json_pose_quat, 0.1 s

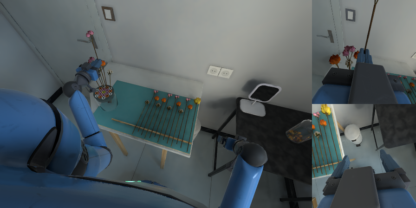R 459 -220 179, 53 0 -85, 0 -100 0, 94. L 558 548 365, 99 13 -8, 13 -99 -4, 4. Base. Head 22 54. Camera 98 27 834, 55 22 -81, 37 -93 0
{"right": {"position": [0.459, -0.220, 0.179], "rotation": [0.002, 0.961, -0.002, 0.277], "gripper": 0.094}, "left": {"position": [0.558, 0.548, 0.365], "rotation": [0.059, -0.732, -0.034, -0.677], "gripper": 0.004}, "base": [0.000, 0.000, 0.000], "head": [0.383, 0.943]}

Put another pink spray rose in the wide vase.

{"left": {"position": [0.557, 0.548, 0.359], "rotation": [0.059, -0.733, -0.034, -0.677], "gripper": 0.000}}
